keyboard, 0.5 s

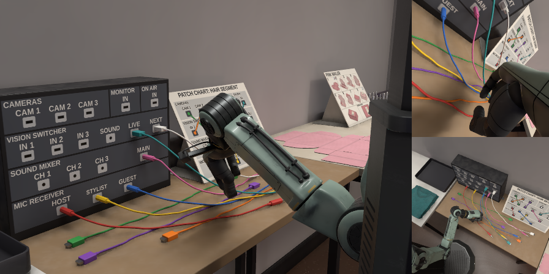R 54 361 982, 31 94 14, -24 -6 97, 9, tips 22 36 129, 24 77 131, 8 52 89, -13 48 80. Base. Camera 1205, 0 22 98, 100 0 0

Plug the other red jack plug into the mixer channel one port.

> d73 f3 w41 i5 q15 l12
